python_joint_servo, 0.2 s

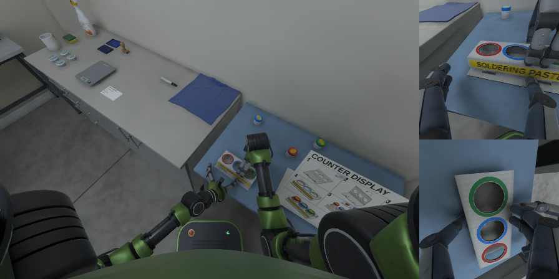R joints -7 -5 112 -13 -94 -138, 407 -170 33, -30 23 -93, -73 57 38, 70, tips 0 -44 145, 12 43 146, -12 43 146. L joints -48 -25 108 34 -25 62, 383 -62 29, 84 -28 -46, -40 -90 -18, 126, tips 0 75 146, 12 -74 147, -12 -74 147. Torso joints 690. Base. Camera 99 0 830, 51 0 -86, 0 -100 0
right.servo_j([-0.117, -0.087, 1.947, -0.219, -1.634, -2.410])
right.gripper.move(0.070)
right.move_thumb(0.000, -0.044, 0.145)
right.move_index(0.012, 0.043, 0.146)
right.move_middle(-0.012, 0.043, 0.146)
left.servo_j([-0.837, -0.432, 1.877, 0.594, -0.444, 1.074])
left.gripper.move(0.126)
left.move_thumb(0.000, 0.075, 0.146)
left.move_index(0.012, -0.074, 0.147)
left.move_middle(-0.012, -0.074, 0.147)
torso.move(0.690)
base.move(0.000, 0.000, 0.000)

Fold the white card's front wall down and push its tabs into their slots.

right.servo_j([-0.117, -0.087, 1.945, -0.219, -1.632, -2.409])
right.gripper.move(0.071)
right.move_thumb(0.000, -0.045, 0.146)
right.move_index(0.012, 0.043, 0.147)
right.move_middle(-0.012, 0.043, 0.147)
left.servo_j([-0.839, -0.438, 1.878, 0.591, -0.435, 1.079])
left.move_thumb(0.000, 0.076, 0.146)
